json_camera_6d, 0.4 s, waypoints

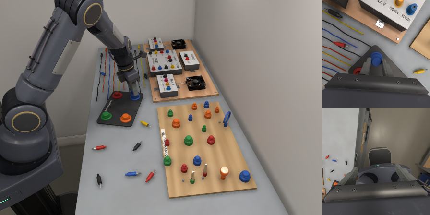R -422 120 417, 3 76 64, -90 31 -32, 110. L -122 -74 1059, 15 71 69, 51 54 -67, 30. Base. Camera 671, -3 -76 -64
{"right": {"position": [-0.422, 0.120, 0.417], "rotation": [0.442, 0.568, -0.694, -0.897, 0.305, -0.321], "gripper": 0.110}, "left": {"position": [-0.122, -0.074, 1.059], "rotation": [0.843, -0.457, 0.282, 0.515, 0.538, -0.668], "gripper": 0.030}, "base": [0.000, 0.000, 0.000]}

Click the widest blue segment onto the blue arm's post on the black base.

{"right": {"position": [-0.423, 0.121, 0.416], "rotation": [0.441, 0.569, -0.694, -0.897, 0.306, -0.320], "gripper": 0.110}, "left": {"position": [-0.122, -0.078, 1.058], "rotation": [0.844, -0.456, 0.283, 0.515, 0.538, -0.667], "gripper": 0.045}, "base": [0.000, 0.000, 0.000]}
